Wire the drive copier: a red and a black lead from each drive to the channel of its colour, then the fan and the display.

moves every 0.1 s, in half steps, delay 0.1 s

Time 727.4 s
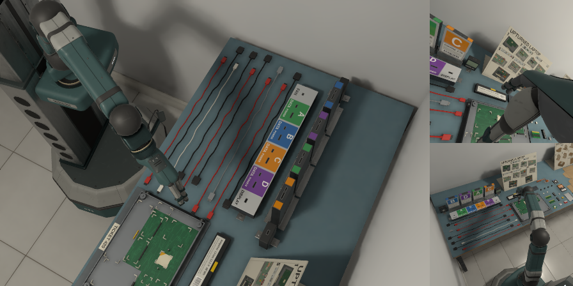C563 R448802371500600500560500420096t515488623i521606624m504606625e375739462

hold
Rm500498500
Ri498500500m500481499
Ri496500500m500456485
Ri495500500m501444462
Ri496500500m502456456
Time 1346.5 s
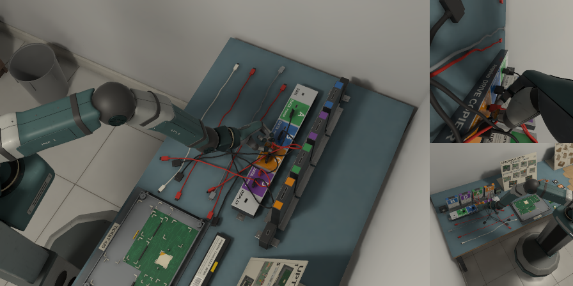C563 R518843416569564468550490586001t512536623i516558625m507545562e425734393

hold
hold
R499504498
R500502500502502499500
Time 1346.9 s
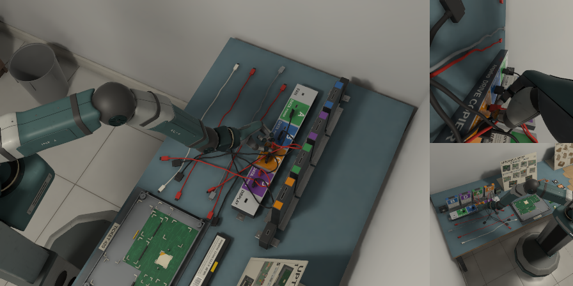C563 R518843416570564468550489586001t512536623i516558625m507545562e425734393

R500502500503502498500
R500502500503502498500
R500504500503502498500
R499506498503502498500
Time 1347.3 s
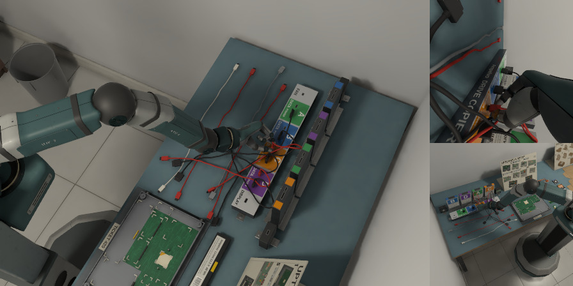C563 R518843416570564469551486585001t512536623i516558625m507545562e425735393

R499508498
R499508498503502501500
R499510498
hold
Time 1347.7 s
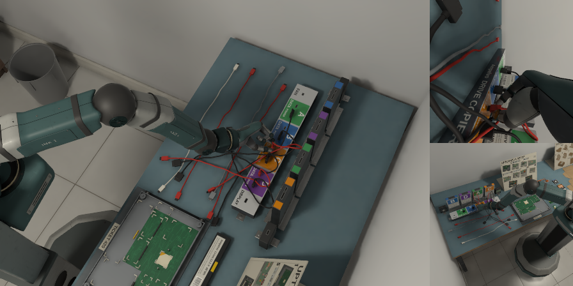C563 R518843416571564469551484584000t511536623i516558625m507545562e425735393

R499510498500500500500
hold
hold
R500506500498500504500
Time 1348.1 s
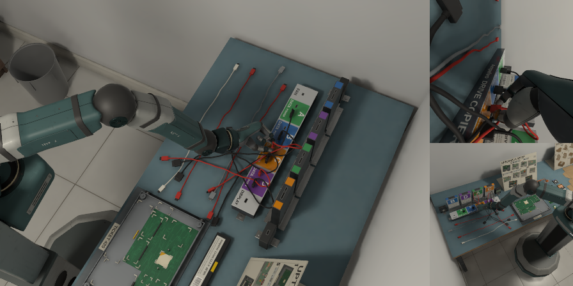C563 R518843416571563469551483584000t510537623i516558626m507545562e425736393

R500504500494498506500
R500500500494498506500
R500498500494498506500
R501498502494498506500
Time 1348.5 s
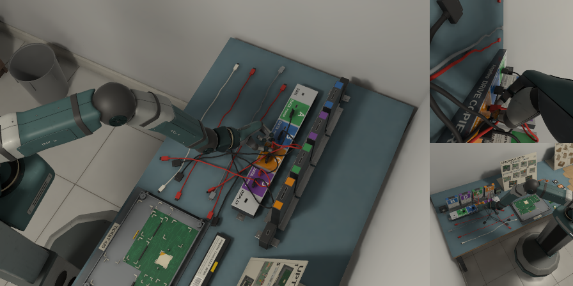C563 R518843416569565468551488586000t511536623i516558625m507545562e425734393

R501498502496498505500
hold
R500500500501500502500
hold
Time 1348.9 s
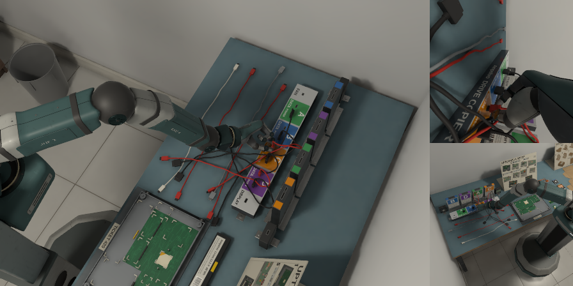C563 R518843416568566467550491586001t512536623i516558625m507545562e425733393

hold
R502500499
hold
R503502498
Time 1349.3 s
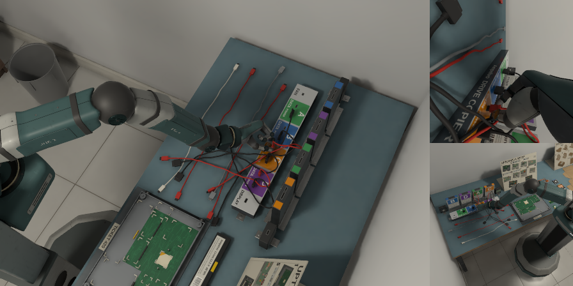C563 R518843416568566467550491586001t512536623i516558625m507545562e425733393

hold
R502500499498500501500
R501500502
R501498502498500501500
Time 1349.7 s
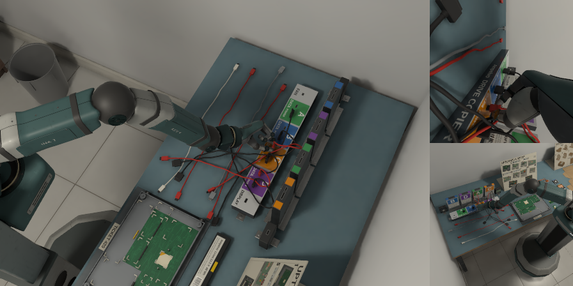C563 R519843416567566467550492586001t512536623i516558625m507545562e425733393

R502498503498498501500
R502500503
hold
hold
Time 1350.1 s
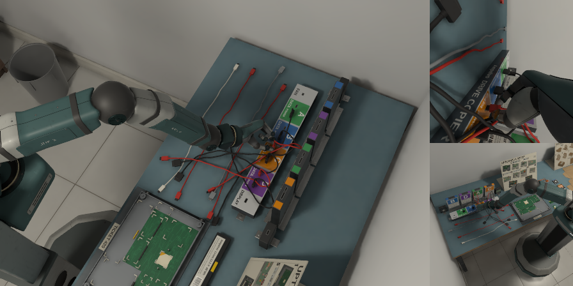C563 R519842417567566467550493586001t512536623i516558625m507545562e425733393

R500502500
hold
hold
hold
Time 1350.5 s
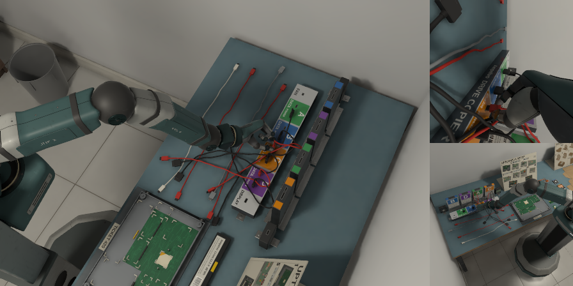C563 R519842417567566467550493586001t512536623i516558625m507545562e425733393

hold
R498500501
R497500499
hold
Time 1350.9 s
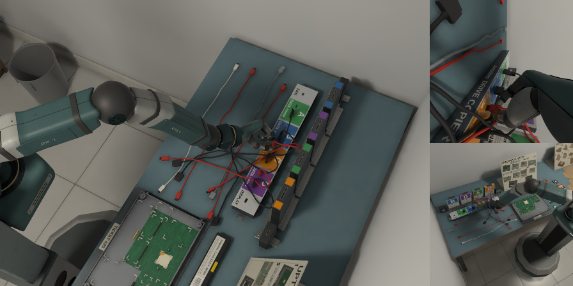C563 R518842417567566467550493586001t512536623i516558625m507545562e425733393

R499502498
hold
R500502500
hold
hold
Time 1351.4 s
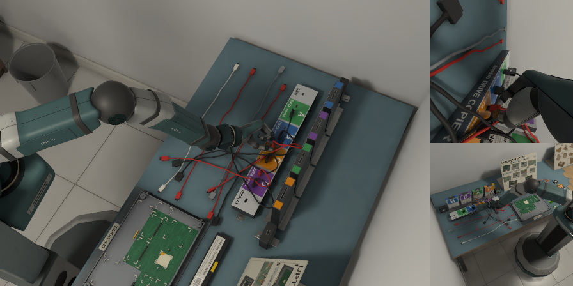C563 R518843416567566467550493586001t512536623i516558625m507545562e425733393

R501504497503502501500
R501504497504504500500
R499504498506504499500
R499506498506504499500
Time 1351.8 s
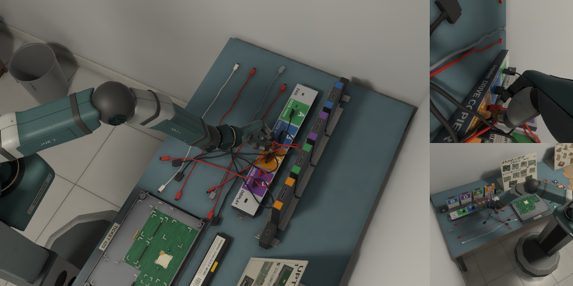C563 R518843416567567468551490586001t511536623i516558625m507545562e425734393

R500506496506504499500
R500508496506504499500
hold
hold
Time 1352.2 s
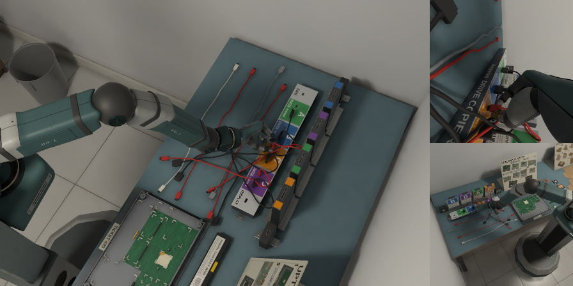C563 R518843416567567469553486584000t511536623i516558625m507545562e425734393

hold
hold
hold
hold
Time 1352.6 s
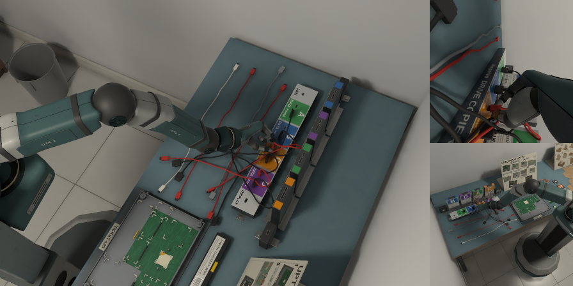C563 R518843416568567469553486584000t511536623i516558625m507545562e425735393

hold
hold
hold
hold
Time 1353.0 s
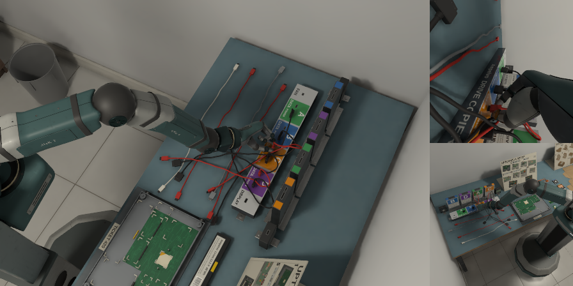C563 R518843416568567469553486584000t511536623i516558625m507545562e425735393

R499506498
hold
hold
hold
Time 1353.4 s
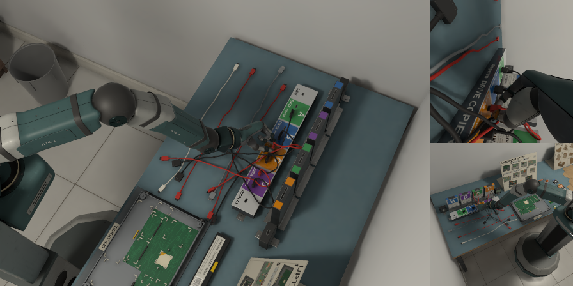C563 R518843416568567469553486584000t511536623i516558625m507545562e425734393

hold
hold
R500506500504502500500
R500506500506502499500
R500504500505502497500
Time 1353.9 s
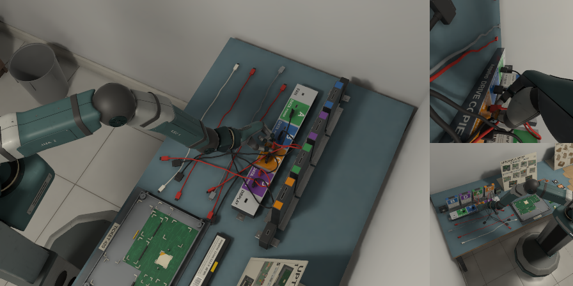C563 R518843416568567470553483583000t510536623i516558625m507545562e425735393

R500506500503502498500
R500506500503502498500
hold
hold
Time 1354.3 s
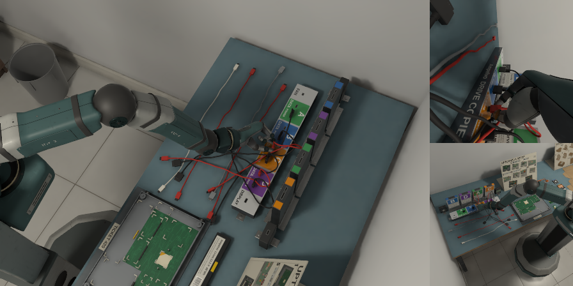C563 R518843416569567471554480582000t510536623i516558625m507545562e425736393

R500506500503500501500t508528488i506469485
R500508500t509530487i507468483
R500510500502500499500i507467483
R499510498t510530486
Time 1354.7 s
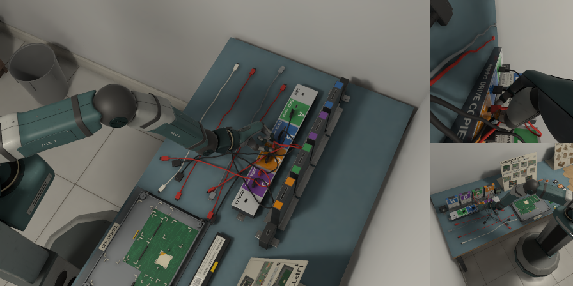C563 R518843416569566471554479581000t508537623i516558626m507545562e425736393

R499510498
R499512498501502502500
hold
hold
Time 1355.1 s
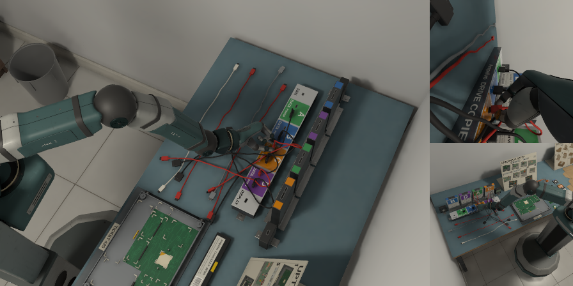C563 R518844416569566472554478581000t507538622i516558626m507545562e425737393

hold
R501508497500502504500t511527489i506468484
R501506497502502508500t511526490i506469485
R502504499503504512500
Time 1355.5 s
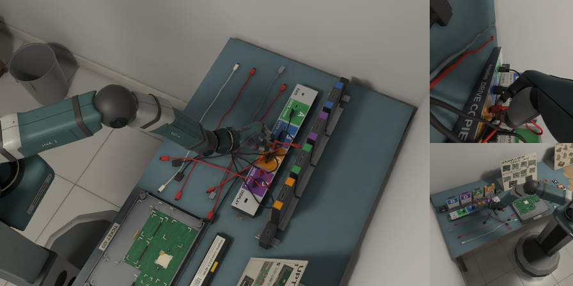C563 R518844416568568472555478580000t507539622i516559626m507545562e425736393

R502502499503504512500t510524490i505469485
R502502499503504512500i505469486
R502502499505504511500i505470486
R501504497502504508500t511523491
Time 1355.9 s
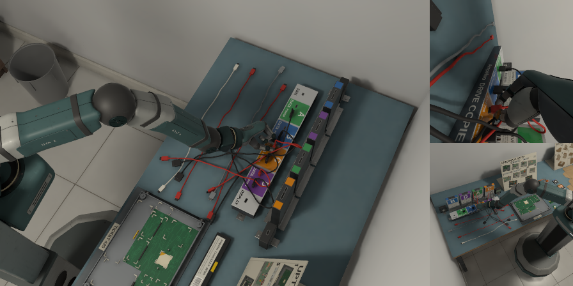C563 R519843416561574472559481578000t507539622i517559626m507545562e425734393

hold
hold
hold
hold
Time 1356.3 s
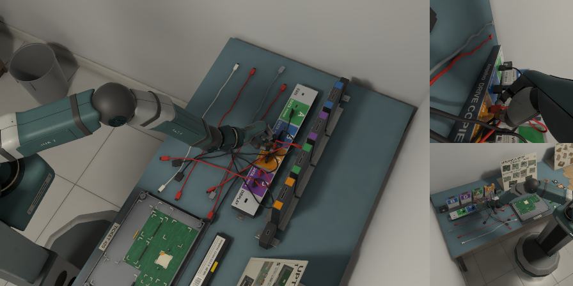C563 R519843416560575472560481578000t508538623i516559626m507545562e425734392

R497504499t509522492i504472488
Rt509519494i504475490
Rt509517495i503478491
R499502498t509516495i503479492
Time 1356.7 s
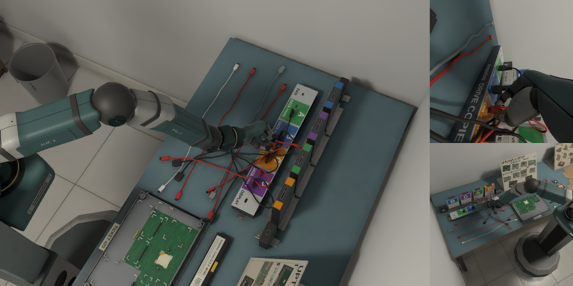C563 R519843416560575472560481578000t508537623i516558626m507545562e425733393

Rt509515496i504480493
Ri502481493
Rt507514496i500482493
hold
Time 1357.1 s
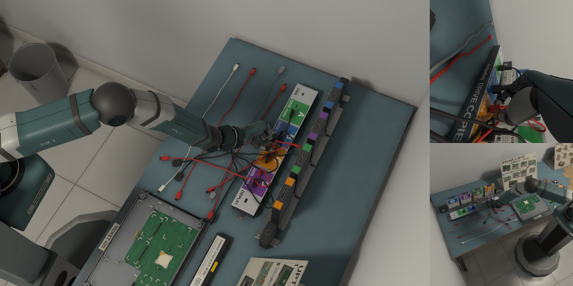C563 R519843416560575472560481578000t509537624i517558627m507545562e425733392

Rt507514496i502482494
hold
Rt507514496
hold
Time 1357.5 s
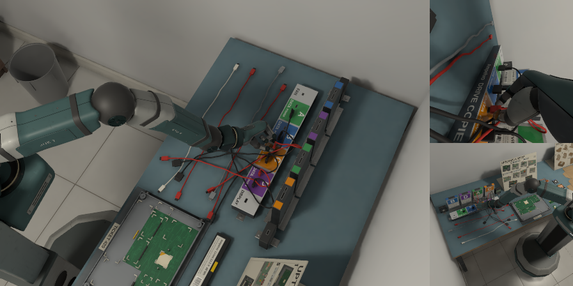C563 R519843416560575472560481578001t509536624i516558627m507545562e425733392

hold
Rt507516495i503480493
R497506499503502501500t508517494i504479492
R497508499t508518494
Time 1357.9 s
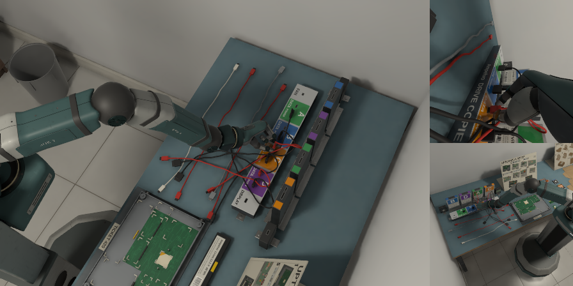C563 R518843416560575472560481578000t509536624i516558627m507545562e425733392

R497510499502500499500
hold
hold
hold
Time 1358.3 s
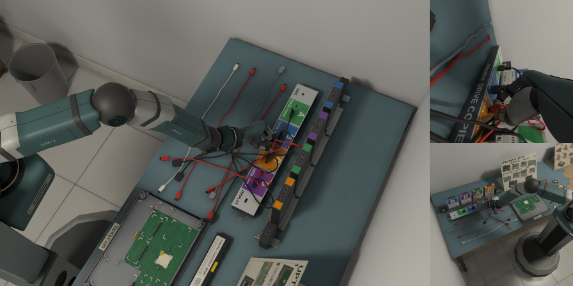C563 R518843416561575473560479577000t509538623i521558627m507545562e425734392

hold
hold
hold
hold
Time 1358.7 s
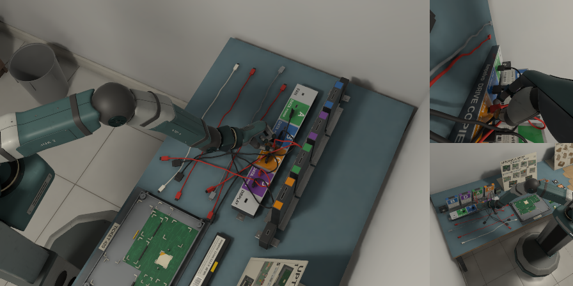C563 R518843416561575473560479577000t509539623i521558627m507545562e425734392

hold
hold
hold
hold
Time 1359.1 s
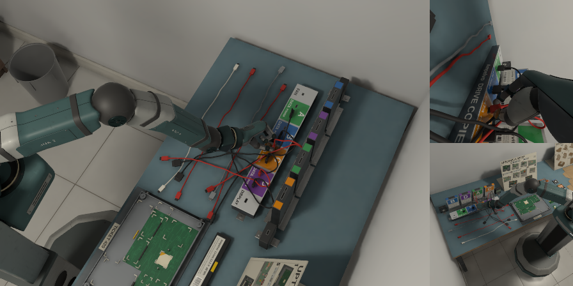C563 R518843416561575473560479577000t509539623i521558627m507545562e425734392

hold
hold
hold
hold
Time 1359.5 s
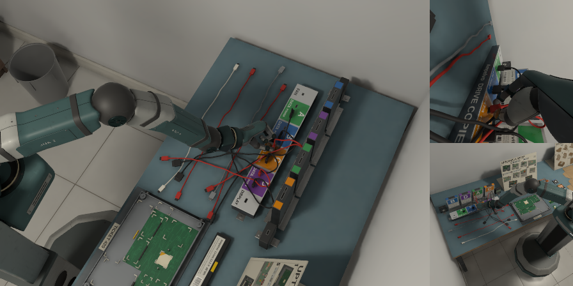C563 R518843416561575473560479577000t509539623i521558627m507545562e425734392

hold
hold
hold
hold
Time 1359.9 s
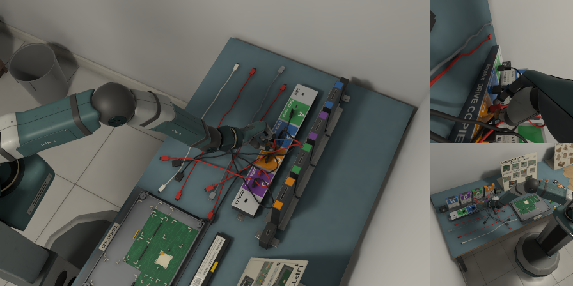C563 R518843416561575473560479577000t509539623i521558627m507545562e425734392

hold
hold
hold
hold
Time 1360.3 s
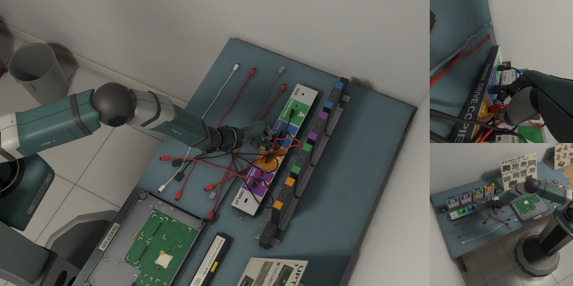C563 R518843416561575473560479577000t509539623i521558627m507545562e425734392

R499506498499500503500
R500502500498498504500
R501500502495498503500
R500498504495498503500
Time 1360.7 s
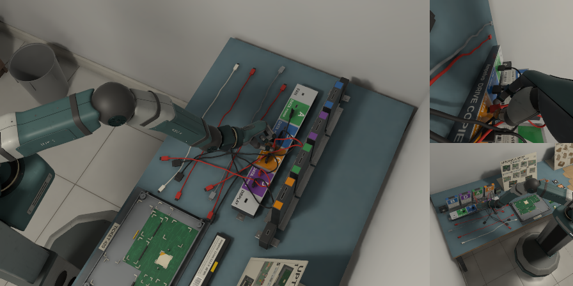C563 R519843416560575472560481578000t510538623i521558627m507545562e425733393

R499496503497498502500
R499494503
R501494502
R501494502
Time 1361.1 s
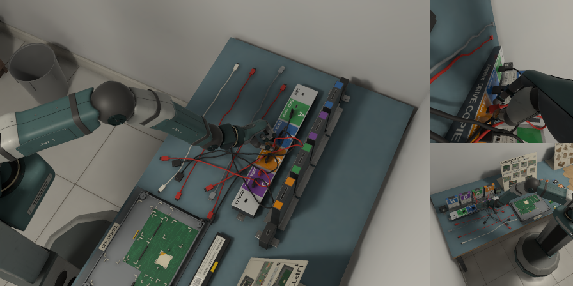C563 R519842417559575471559483579000t510538624i521558627m507545562e425732393

hold
hold
hold
hold
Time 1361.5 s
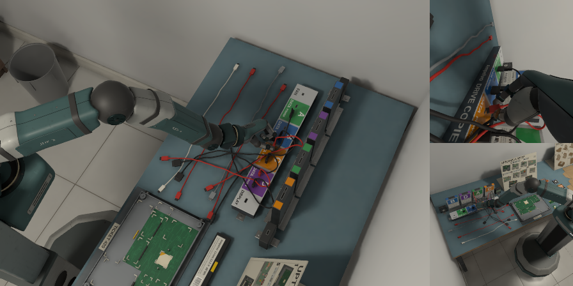C563 R519842417559575472559483579000t509538624i521557627m507545562e425732393

R501502502
hold
R500504500
hold
hold
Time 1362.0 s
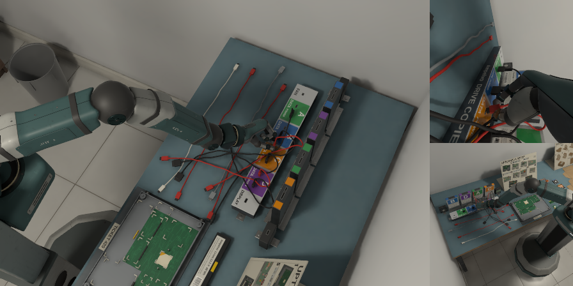C563 R519842417559575472559483579000t509538623i521557627m507545562e425732393

R500502500
hold
hold
hold
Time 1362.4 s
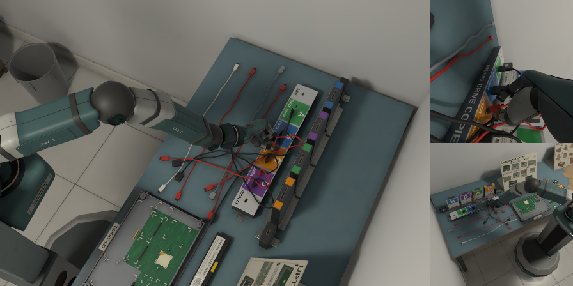C563 R519842417559575472559483579000t509538623i521557627m507545562e425733393

hold
Rt507513496i497482493
R499502498t507511497i497484494
Rt507510498i498486495
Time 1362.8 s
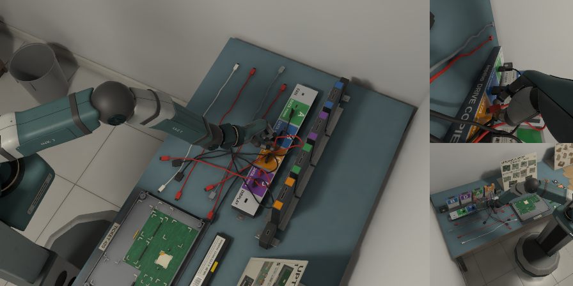C563 R519842417559575472559483579000t508537624i518558627m507545562e425733393

R501500497t508510498i502487496
R501500497t507510498i502488496
Rm500500501
Rt506510498i502489497
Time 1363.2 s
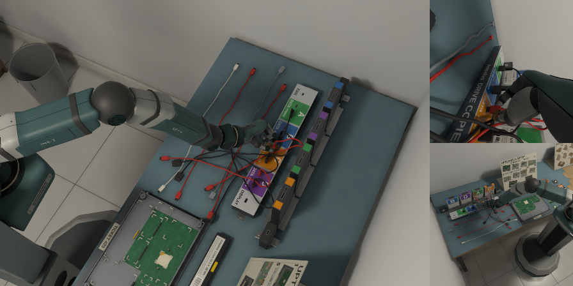C563 R519842416559575471559483579001t510534625i516557627m507545562e425732393

Rm500499502
Ri501490497
hold
R500502500i501489497m500500501
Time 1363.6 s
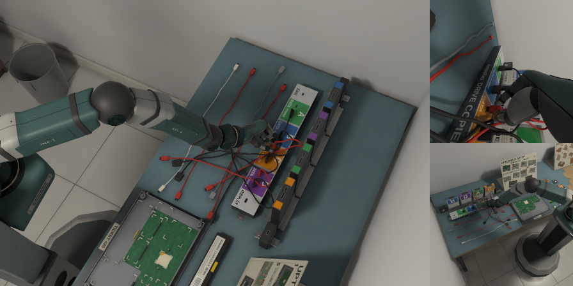C563 R519842416559575471559483579001t510534625i516557627m507544564e425732393

hold
Rt506511497i502488496
R500502500t505513497i501486496
R499502498m500500499
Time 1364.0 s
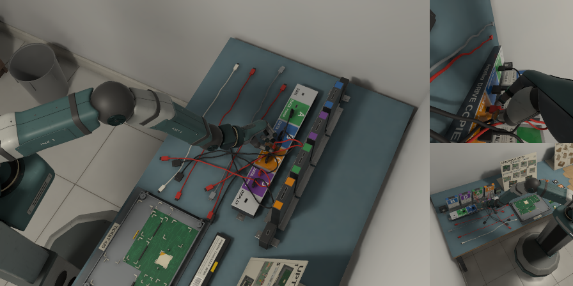C563 R519842416559575471559483579001t511534625i516557627m507544565e425732393

Ri502486496
R499502498m500501498
R499504498
R498504497
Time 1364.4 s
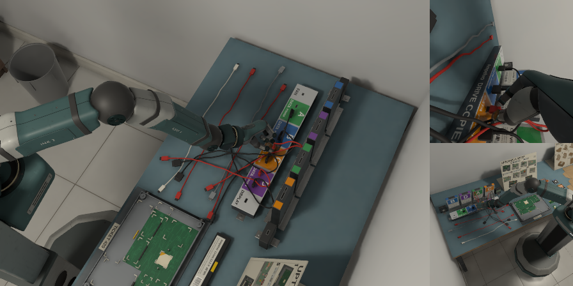C563 R518842416560575471559483579002t511534625i516557627m507545564e425732392

hold
hold
hold
hold
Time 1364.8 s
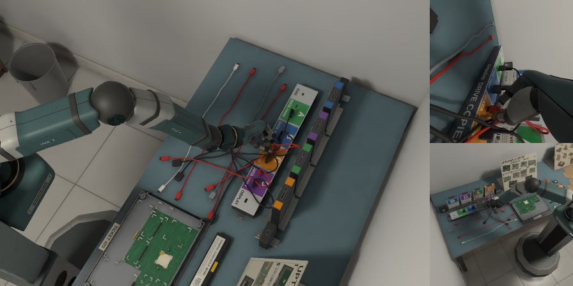C563 R518842416560575471559483579002t511534625i516557627m507545563e425732392

hold
hold
Rt505516496i502484495
R500504500499500503500t506522493i503477492m500499501
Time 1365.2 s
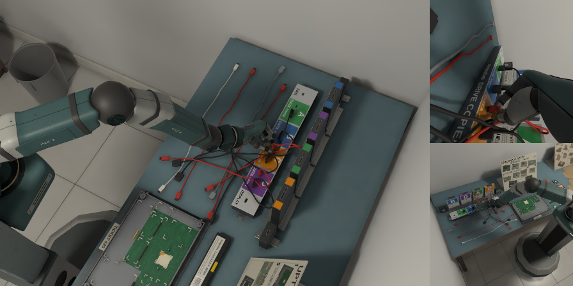C563 R518842416560575471559483579002t511534625i516557627m507545563e425732392

R500506500t506526491i504474489m500499500
R500506500498500501500
R499508498i502474489m500500499
R499508498498500501500
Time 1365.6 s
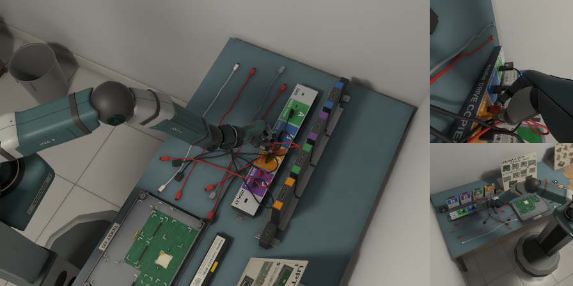C563 R518843416559575471559484579000t509535625i517557627m507545563e425732393

hold
hold
hold
hold
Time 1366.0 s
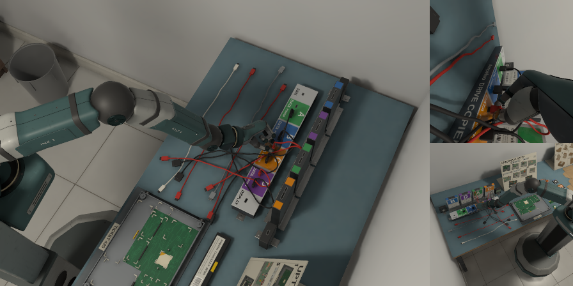C563 R518843416559575471559484579000t509536625i517557627m507545563e425732393

hold
hold
R499508498t509530488i505468485
R498508497t509531487i505466484
